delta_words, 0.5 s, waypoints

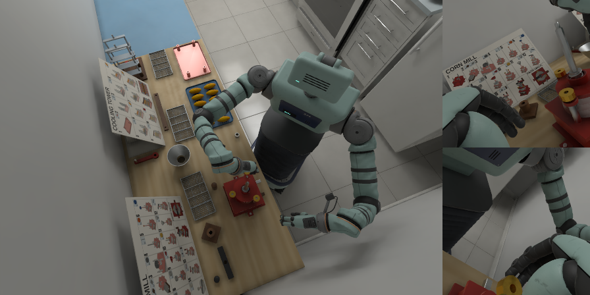R 78 864 258, -1 100 1, 100 1 7, 19, tips 14 23 105, 18 55 105, 3 55 105. L 224 866 84, -32 91 27, 93 25 28, 32, tips 13 -17 105, 18 -62 105, 3 -61 105. Base. Camera 1047, -3 92 39, 100 3 0

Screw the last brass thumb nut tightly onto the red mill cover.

R right 6 down 22 near 8 ccw 1 close 14t499507498i499497499m500495498 L right 0 close 1t500500500i500500500m500500500 B500500500
